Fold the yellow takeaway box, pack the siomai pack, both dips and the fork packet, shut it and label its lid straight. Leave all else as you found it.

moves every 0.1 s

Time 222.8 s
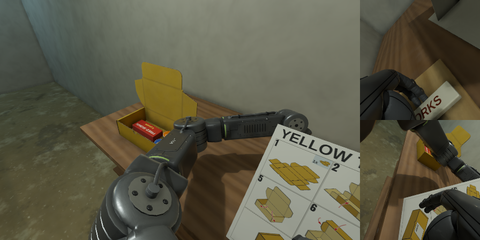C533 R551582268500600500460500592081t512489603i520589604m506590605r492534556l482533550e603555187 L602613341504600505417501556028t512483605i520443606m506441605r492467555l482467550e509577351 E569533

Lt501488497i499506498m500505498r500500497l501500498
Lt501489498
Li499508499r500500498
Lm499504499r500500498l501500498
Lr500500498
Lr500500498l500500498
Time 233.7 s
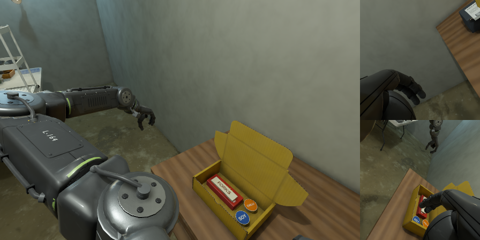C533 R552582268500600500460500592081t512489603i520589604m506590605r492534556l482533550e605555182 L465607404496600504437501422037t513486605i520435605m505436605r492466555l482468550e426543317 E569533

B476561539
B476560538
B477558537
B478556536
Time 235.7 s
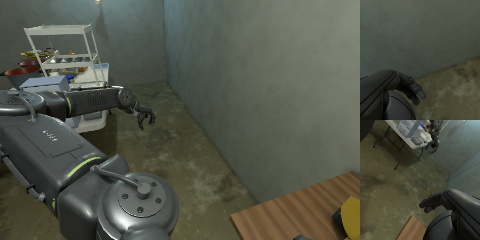C533 R552582268500600500460500592081t512489603i520589604m506590605r492534556l482533550e603555186 L465607404496600504437501422037t513486605i520435605m505436605r492466555l482468550e423543318 E569533

hold
hold
hold
hold
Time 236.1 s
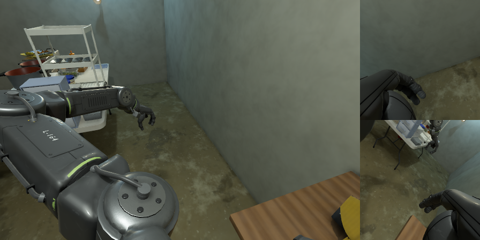C533 R552582268500600500460500592081t512489603i520589604m506590605r492534556l482533550e603555187 L465606404496600504437501422037t513486605i520435605m505436605r492466555l482468550e423543319 E569533

E492502
E470507
E439515
E405524
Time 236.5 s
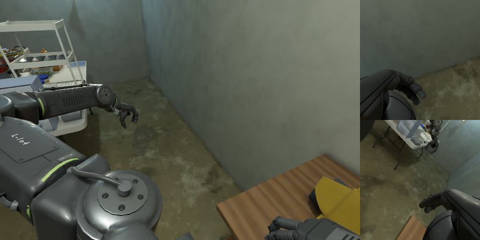C536 R546582275500600500447500585081t512489603i520589604m506590605r492534556l482533550e608555202 L439606396495600504450501414037t513486605i520435605m505436605r492466555l482468550e410543306 E560535

E377531
E358536
E350537
E355536
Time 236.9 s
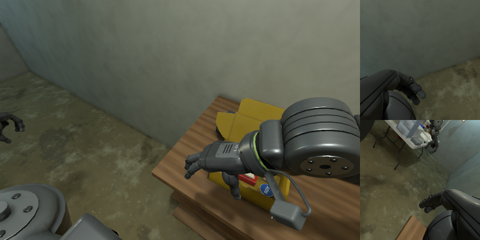C544 R513579293500600500408500540081t512489603i520589604m506590605r492534556l482533550e605552268 L356603334494600500507501400037t513486605i520435605m505436605r492466555l482468550e383540243 E526544

E371532
E398526
E432517
hold
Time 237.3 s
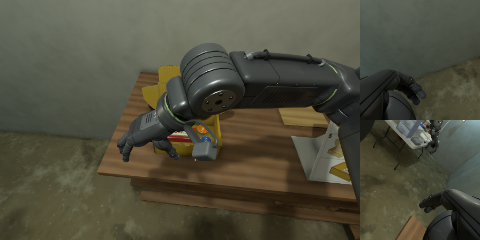C550 R486577293500600500400500499081t512489603i520589604m506590605r492534556l482533550e581550308 L327601266494600498547501412037t513486605i520435605m505436605r492466555l482468550e389538194 E502550

hold
hold
hold
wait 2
R504500502500501500500t500501500i500499500m500499500 L504499501500501500500m500499500
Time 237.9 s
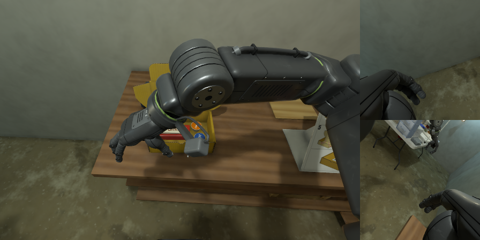C551 R484577293500600500400500496081t512489603i520589604m506590605r492534556l482533550e578550311 L326601261495600498550501413037t513486605i520435605m505436605r492466555l482468550e390538191 E500550

R518503515497507502500t500506501i500491501m500494500 L519497512500504498500t500506500i500494500m500493500
R534506531494514504500t500511501m500488500 L537496525500508495500t500511500i500489500m500488500
R547509542492520506500t500508501i500492501m500488500 L551494535500512494500
R552510546491521506500t500506500i500494500m500495500 L556494538501513493500
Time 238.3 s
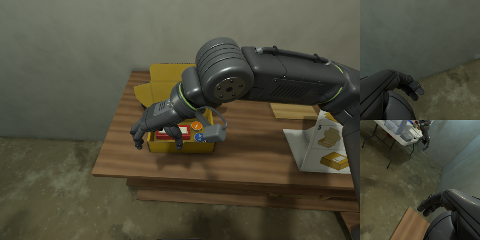C551 R491578299497600496400497506071t512497604i520581605m506581605r492534556l482533550e591554306 L334600266498600498545499411052t513493605i520428605m505428605r492466555l482468550e391536191 E500550

R551510546491521506500t500502500i500498500 L555494538501513493500
R550510546491521505500t501511501i500494501m500496500r500500499l500500499 L554496538501513492500
R549510546492522505500t500502500i500499500m500498500r500499500 L554496538501513492500t500501500
R550510545492522505500t500508500i500495500m500496500r500500499 L555495539501513492500
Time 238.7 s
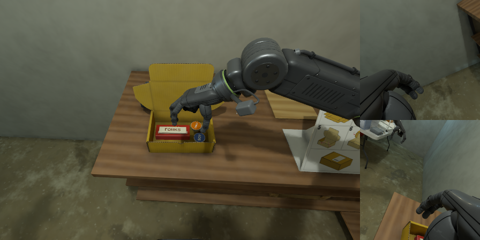C551 R510582318486598485407492536057t513506605i520574606m506575605r492534555l482533550e607560294 L355598282507600498528496404059t513497605i520425605m505424605r492466555l482468550e388534195 E500550

R551510545492521506500t500497499i500501499m500501500r500500501 L555495538501513493500
R551510545491521506500i500502500e521502476 L555495538501513493500
R551510545491521506500t500496500m500501500l500500501 L555495538500513492500
R550509545491522505500 L554495539500513492500
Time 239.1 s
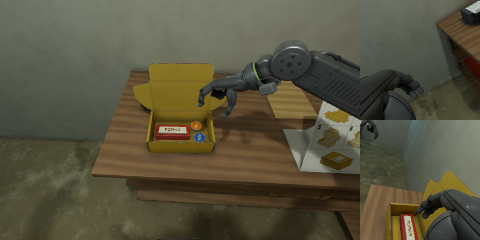C551 R527585334474594479420491559060t513504604i520576605m506576605r492534556l482533550e615561285 L374597296514599496512495401060t513497605i520425605m505424605r492466555l482468550e383535203 E500550

R550510545491522505500 L554495539501513492500
R548510545493520505500r500500499 L554495538501513493500
R543509541498514505500 L555495538501513493500
R534507536505507503500 L555495538501513493500
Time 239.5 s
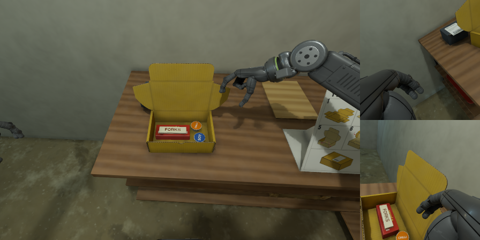C551 R544589350463590478437493577060t513503605i520576605m506576605r492534555l482533550e617563282 L393595310522597493496494400060t513497605i520425605m505424605r492466555l482468550e377539216 E500550

R519503525514495501500 L554495539501513492500
R504501515522484499500 L554495538501513492500
R495499508527477497500 L553495538501513492500
R492499506529475497500e494508505 L554495538501512493500
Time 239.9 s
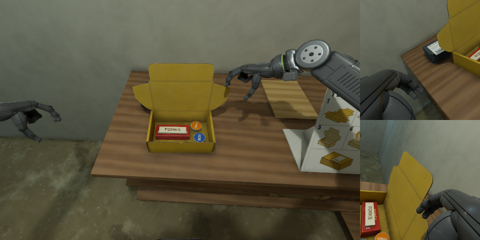C551 R548590357463593491430479568060t513503605i520576605m506576605r492534555l482533550e615566282 L410594322529595490481495402060t513497605i520425605m505424605r492466555l482468550e373547234 E500550

R492498505529475497500 L554495538501512493500
R493499505529475497500 L555495538501512493500
R493500505529475497500 L555495538501513493500
R494500506529475497500 L554495538501513493500e519521561
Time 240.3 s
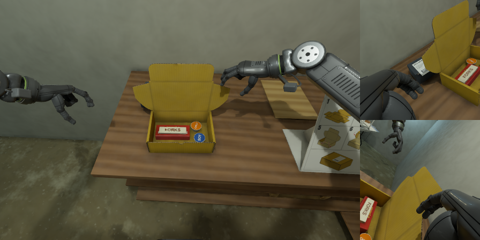C551 R545590361466593516411463528060t513503605i520576605m506576605r492534555l482533550e613569284 L432592337536592485464498407060t513497605i520425605m505424605r492466555l482468550e375556255 E500550

R493500506528475497500 L554495539502513493500e524518560
R494500506528475497500 L553495538502513493500e528516557
R494500506529475497500 L548496534507515495500e528514549
R494500506529475497500 L540497528512518497500
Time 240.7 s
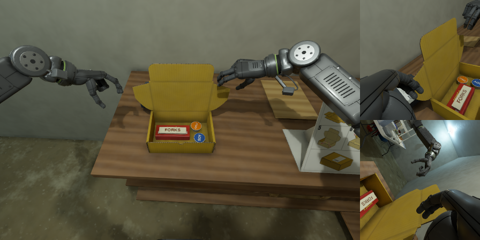C551 R543590363462586534408463492060t513503605i520576605m506576605r492534555l482533550e609573287 L448591349540590480451503413060t513497605i520425605m505424605r492466555l482468550e384562275 E500550

R494500506529475497500 L528497519519521499500
R494500505527477497500 L517497512525523501500
R496500503519484498500 L509498507528524502500
L506499505529524503500
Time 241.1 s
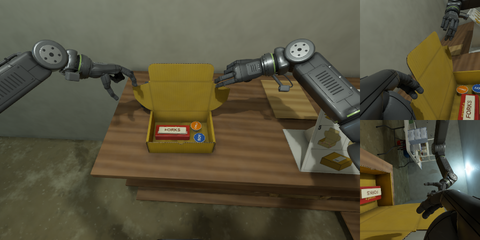C551 R540590366452572549415476452060t513503605i520576605m506576605r492534555l482533550e604576290 L458590357536593494427524435060t513497605i520425605m505424605r492466555l482468550e389566281 E500550

L507499505529525503500
R500499499 L507500505528525503500
L507500506528525503500
L507500506529525503500
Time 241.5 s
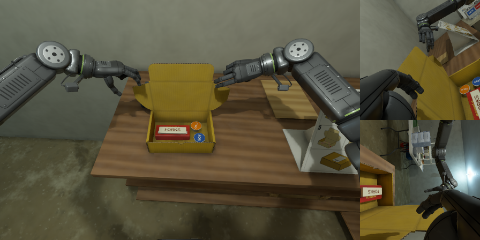C551 R540589367451571550416478450060t513503605i520576605m506576605r492534555l482533550e604576290 L460590360534593516412537471060t513497605i520425605m505424605r492466555l482468550e392570283 E500550

L507500506529524503500
L506499506529524503500e512508510
L506500506528525503500e513507511
L506500506529525503500
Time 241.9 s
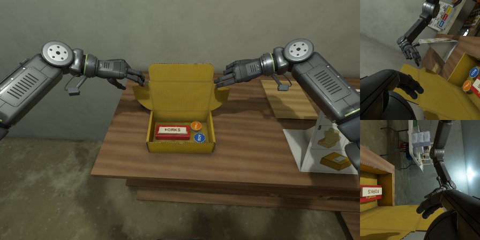C551 R540589367451571550416478450060t513503605i520576605m506576605r492534555l482533550e604576290 L463590363538585536408537512060t513497605i520425605m505424605r492466555l482468550e396574286 E500550

L507500506529525503500
L506500506527523503500
L504500504519516502500
hold
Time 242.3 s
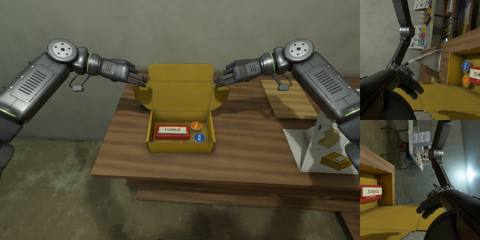C551 R540589367451571550416478450060t513503605i520576605m506576605r492534555l482533550e604576290 L465589366548572550415524547060t513497605i520425605m505424605r492466555l482468550e400576289 E500550

hold
hold
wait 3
R500499500
hold
